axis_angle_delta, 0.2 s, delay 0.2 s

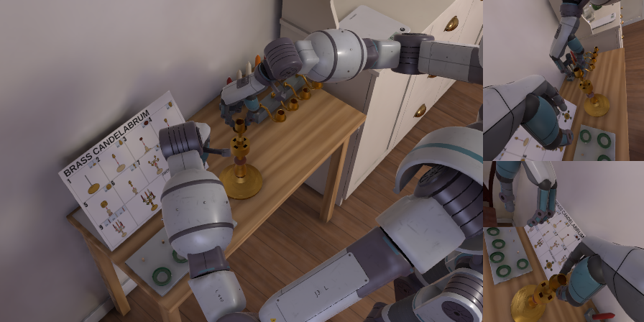R 655 99 279, -1 0 -100, 79 61 -1, 11, tips 19 35 153, 27 77 154, 9 56 87. L 616 291 308, 0 -1 -100, -65 76 0, 44, tips 21 -26 153, 30 -90 154, 6 -90 154. Base. Camera -68 888 1485, 41 -45 -79, -75 -67 -1

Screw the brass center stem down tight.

right position: -0.1 0.0 0.1; gripper: 1.9; thumb: 0.2 -0.6 0.0; index: -0.1 0.5 0.0; middle: 0.0 0.0 0.0
left position: 0.0 0.0 0.0; gripper: 4.4; thumb: 0.0 0.0 0.0
base: 0.0 0.0 0.0
